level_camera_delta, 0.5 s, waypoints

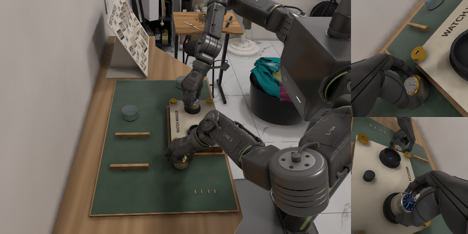R 83 625 789, 0 100 0, -61 0 -80, 38, tips 13 12 105, 20 63 105, 5 63 105, -8 36 48, -18 35 44. L 36 685 565, 0 100 0, 99 0 -13, 40, tips 13 -11 105, 20 -64 105, 5 -63 106, -8 -33 55, -18 -33 50. Base. Camera 1539, 2 67 75, 100 -3 0

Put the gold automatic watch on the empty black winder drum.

R500507500500500500486t500507499i500497500m500495499r500500500l500499501 L500499500500500500485t500492499i500504499m500504499r500500496l501500495 B500500500
